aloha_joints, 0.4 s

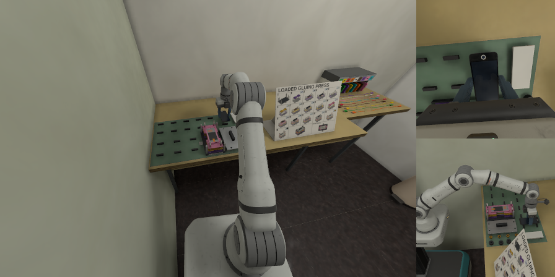R joints 3 48 62 0 69 -9, 743 -40 909, 0 0 -100, 10 -99 0, 55. Torso joints 423. Camera 5 142 1456, 69 -7 -72, -10 -99 0
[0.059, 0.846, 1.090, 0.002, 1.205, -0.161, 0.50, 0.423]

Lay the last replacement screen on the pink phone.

[0.010, 0.626, 1.337, 0.002, 1.180, -0.113, 0.44, 0.423]
